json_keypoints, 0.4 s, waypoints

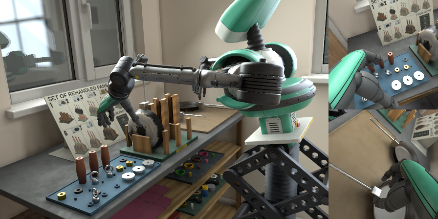R 549 -461 103, 2 -7 -100, -2 100 -7, 26, tips 15 19 125, 15 75 126, 6 43 74, -10 40 66, -21 39 59. L 337 483 233, 0 -42 -91, -100 0 1, 96, tips 15 12 123, 21 -106 124, 4 -106 125, -13 -107 122, -28 -104 102. Base. Camera -275 1145 490, 55 -80 -25, -83 -56 -6
{"right": {"points": [546.1, -452.4, 222.4, 549.5, -483.4, 104.3, 548.8, -437.8, 101.2], "thumb": [14.7, 18.6, 124.6], "index": [14.8, 75.3, 125.9], "middle": [6.2, 43.4, 74.4], "ring": [-9.8, 40.1, 66.0], "little": [-21.2, 38.9, 59.4]}, "left": {"points": [337.9, 533.6, 341.4, 279.5, 482.4, 233.1, 395.5, 482.8, 232.5], "thumb": [15.1, 12.0, 123.1], "index": [21.1, -105.7, 124.2], "middle": [4.0, -106.2, 125.3], "ring": [-12.5, -106.9, 121.5], "little": [-28.1, -104.4, 102.2]}, "base": [0.0, 0.0, 0.000]}

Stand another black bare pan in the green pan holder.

{"right": {"points": [546.8, -454.2, 173.4, 551.0, -484.4, 55.1, 550.3, -438.2, 52.3], "thumb": [14.7, 18.6, 124.5], "index": [14.6, 75.4, 125.9], "middle": [6.2, 43.3, 74.0], "ring": [-9.9, 40.1, 66.0], "little": [-20.8, 39.0, 59.5]}, "left": {"points": [338.2, 533.5, 341.2, 279.8, 482.3, 232.9, 395.8, 482.7, 232.2]}, "base": [0.0, -0.2, 0.000]}
